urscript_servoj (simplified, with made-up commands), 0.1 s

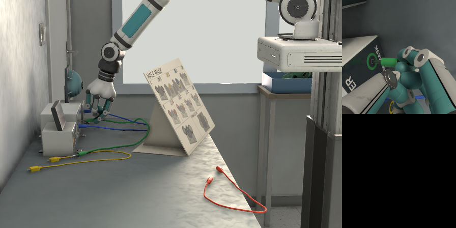R joints 16 65 75 7 24 -135, 741 -175 50, 29 -3 -96, -38 91 -14, 19, tips 0 31 91, 12 -6 148, 5 12 148, 7 -5 125, 18 3 107. Torso joints 850. Base. Camera 616 1827 515, -8 -97 -22, -100 8 1
servoj([0.2706, 1.1268, 1.3065, 0.1264, 0.4140, -2.3623])
rq_move(224)
set_thumb([0.000, 0.031, 0.091])
set_index([0.012, -0.006, 0.148])
set_middle([0.005, 0.012, 0.148])
set_ring([0.007, -0.005, 0.125])
set_little([0.018, 0.003, 0.107])
set_torso([0.850])
set_base([0.000, 0.000, 0.0000])

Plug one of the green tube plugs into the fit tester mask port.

servoj([0.2748, 1.1210, 1.3246, 0.1607, 0.3701, -2.3984])
set_thumb([0.000, 0.028, 0.099])
set_index([0.009, 0.000, 0.146])
set_middle([0.006, 0.005, 0.146])
set_ring([0.009, -0.013, 0.115])
set_little([0.021, 0.007, 0.098])
set_base([0.000, 0.000, 0.0002])
